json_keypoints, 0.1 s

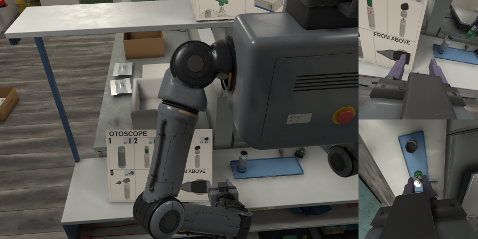R 362 -89 178, 0 0 -100, 100 -1 0, 24. L 171 133 142, 90 -1 -44, -1 -100 0, 63. Base. Camera -581 321 1077, 78 -5 -63, -8 -100 -2
{"right": {"points": [361.1, -89.1, 298.4, 339.5, -89.1, 178.3, 383.8, -89.7, 178.5]}, "left": {"points": [63.4, 133.7, 195.4, 170.9, 91.5, 142.5, 171.3, 174.7, 142.4]}, "base": [0.0, 0.0, 0.000]}

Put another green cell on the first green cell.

{"right": {"points": [358.1, -48.2, 300.4, 347.8, -48.2, 180.4, 368.9, -48.5, 180.4]}, "left": {"points": [63.5, 133.6, 195.4, 171.0, 91.2, 142.6, 171.5, 174.5, 142.5]}}
